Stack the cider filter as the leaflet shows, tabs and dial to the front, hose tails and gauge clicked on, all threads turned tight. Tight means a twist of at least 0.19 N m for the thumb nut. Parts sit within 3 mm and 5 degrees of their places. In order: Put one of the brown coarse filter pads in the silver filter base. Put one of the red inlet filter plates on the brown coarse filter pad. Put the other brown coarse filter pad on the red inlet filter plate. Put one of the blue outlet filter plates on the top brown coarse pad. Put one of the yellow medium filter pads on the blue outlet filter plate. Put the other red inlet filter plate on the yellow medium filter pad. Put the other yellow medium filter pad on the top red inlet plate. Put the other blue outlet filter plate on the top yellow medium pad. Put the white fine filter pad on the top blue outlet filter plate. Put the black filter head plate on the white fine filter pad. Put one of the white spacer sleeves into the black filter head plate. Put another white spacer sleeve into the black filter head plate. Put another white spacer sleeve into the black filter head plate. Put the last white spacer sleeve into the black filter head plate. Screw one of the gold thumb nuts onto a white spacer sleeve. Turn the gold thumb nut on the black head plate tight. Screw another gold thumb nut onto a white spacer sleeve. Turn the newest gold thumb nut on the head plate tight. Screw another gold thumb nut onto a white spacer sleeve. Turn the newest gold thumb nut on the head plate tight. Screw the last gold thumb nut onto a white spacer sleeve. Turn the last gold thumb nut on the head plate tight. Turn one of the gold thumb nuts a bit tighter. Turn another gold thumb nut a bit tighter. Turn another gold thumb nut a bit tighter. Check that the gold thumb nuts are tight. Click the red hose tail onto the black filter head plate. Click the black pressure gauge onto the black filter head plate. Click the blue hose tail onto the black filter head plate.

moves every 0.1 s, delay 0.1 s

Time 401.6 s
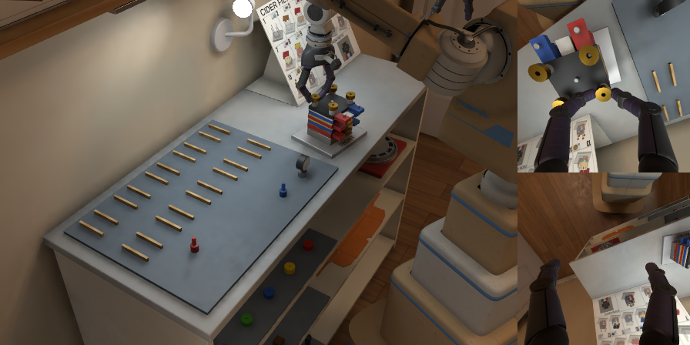C539 R626656603500600500415500447126t500426646i500574647e680573597 L537690563500600500409500458018t500517646i500482646e531597513

L501498499500554500500e501500501
L501498499500554500500
L501498499500553500500e500502501
L501498498500552501500
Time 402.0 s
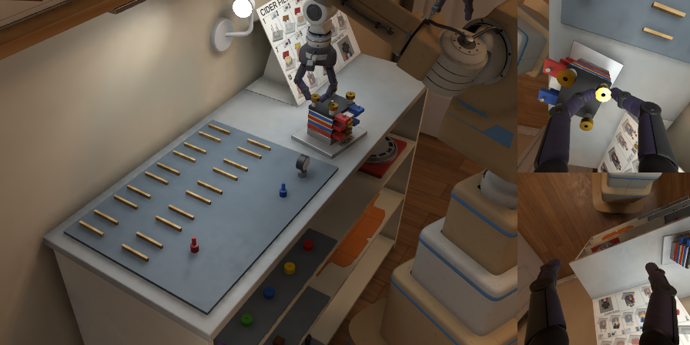C539 R626656603500600500415500447126t500426646i500574647e680573597 L537690563500600500407500536018t500517646i500482646e531595514

L501498498500552501500e501503503
L501498499500554500500
L501498499500553500500e500502501
L501498499500553500500
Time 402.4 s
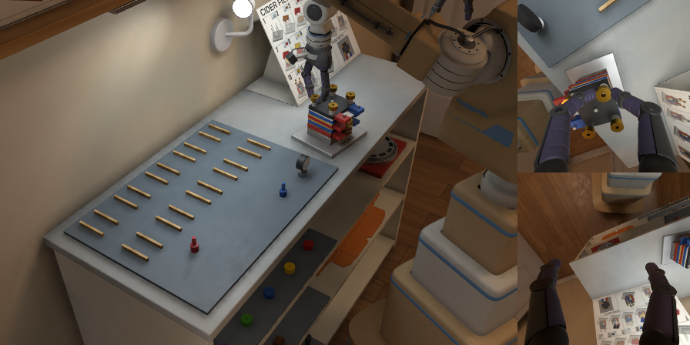C539 R626656603500600500415500447126t500426646i500574647e680573597 L537689563500600500470500595018t500517646i500483646e531596513

L501498499500554500500e500504502
L501498499500554500500
L501498498500554500500e501501502
L501498498500553500500
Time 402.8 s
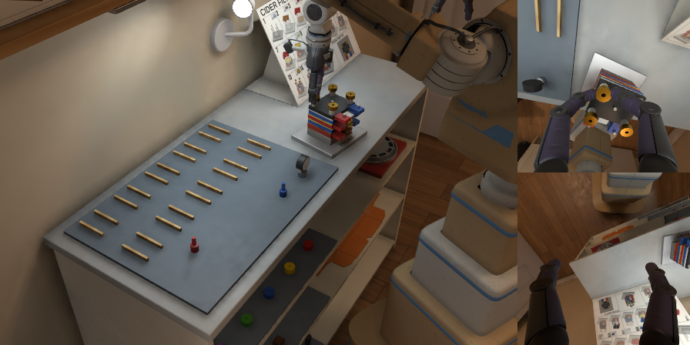C539 R626656603500600500415500447126t500426646i500574647e680573597 L537690563500600500538500592018t500517646i500483646e531596514

L501498499500553500500e501501502
L501498499500553500500
L501498498500553500500e501502502
L501498498500553500500
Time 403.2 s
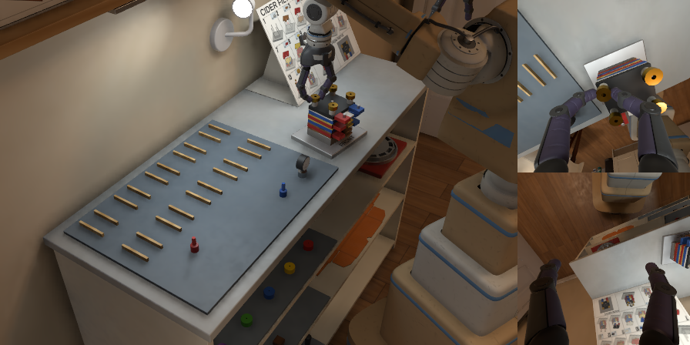C539 R626656603500600500415500447126t500426646i500574647e680573597 L537690563500600499593500536018t500518646i500483646e531595514

L501498499500549500500
L501498499500532500500
hold
Lt500490496i500514495
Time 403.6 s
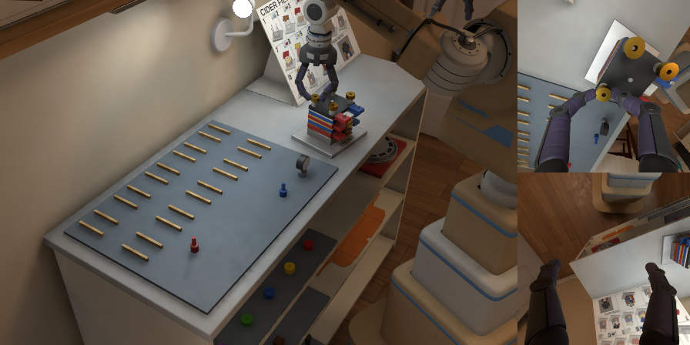C539 R626656603500600500415500447126t500426646i500574647e680573597 L537690563500600499598500480018t500517646i500483646e532594514

Lt500493497i500509497
Lt500496499i500505499
Lt500498499i500502499
Lt500501500i500499500
L501499499501499500500t500503500i500497500
L501499499501493500500t500504500i500496500
L501499499500475500500
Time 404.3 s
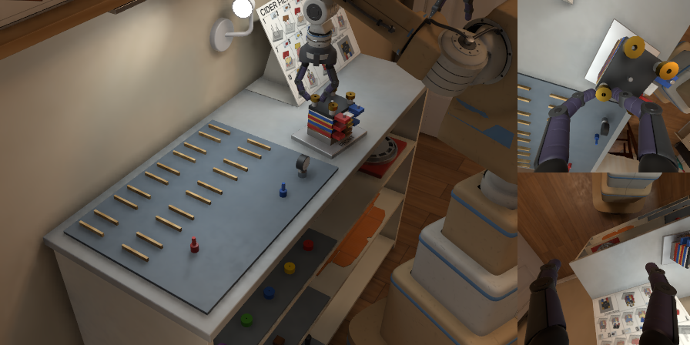C539 R626656603500600500415500447126t500426646i500574647e680573597 L537690563500600500598500481022t500520646i500481647e532594514

L501499499500456500500t500503500
L501499499500448500500
L501498499500447500500t500501500
L501498499499446500500
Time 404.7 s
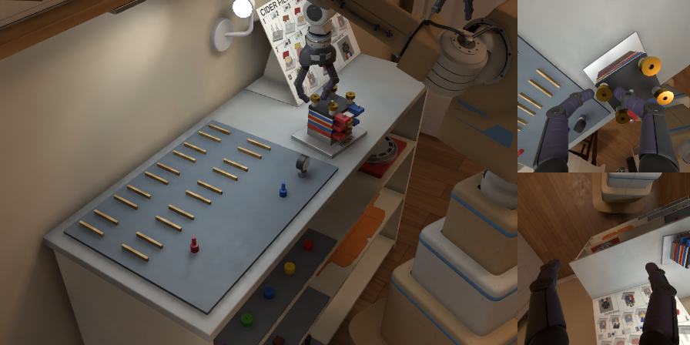C539 R626656603500600500415500447126t500426646i500574647e680573597 L536690563501600500589499545029t500524646i500478647e530598513

L501499499499446500500
L502499499500445500500
L502499499500445501500e501502502
L501498499500447501500
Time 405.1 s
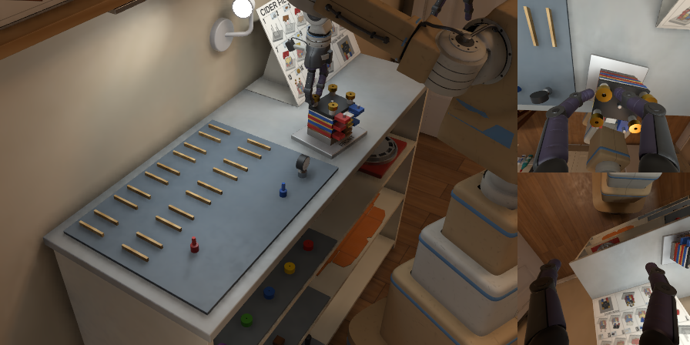C539 R626656603500600500415500447126t500426646i500574647e680573597 L537690563501600500538500593030t500524646i500478647e528601513

L501498499500446500500e502498502
L501499499500445500500
L502498499500446500500e502500503
L501498499500447500500
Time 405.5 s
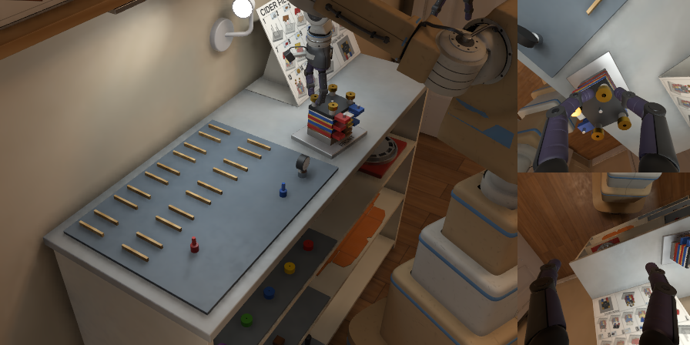C539 R626656603500600500415500447126t500426646i500574647e680573597 L537690563500600500450500587030t500524646i500478647e529601513

L501498499500446500500e502499502
L501499499500445500500
L502499499500445500500e502499502
L501499499500446500500
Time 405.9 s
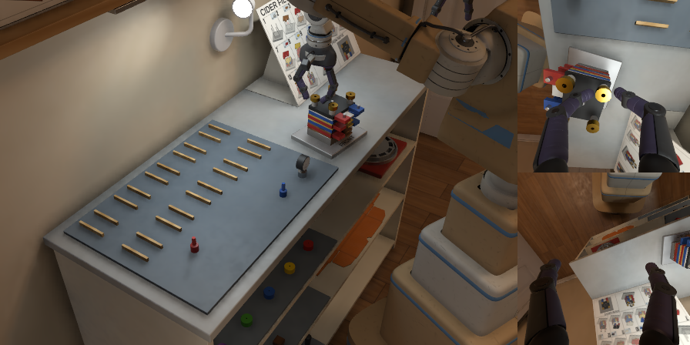C539 R626656603500600500415500447126t500426646i500574647e680573597 L537690563500600500403500523030t500524646i500478647e529601513

L501498499500447500500e502498502
L501498499500447500500
L502498499500445500500e502500503
L501499499500446500500e501501502
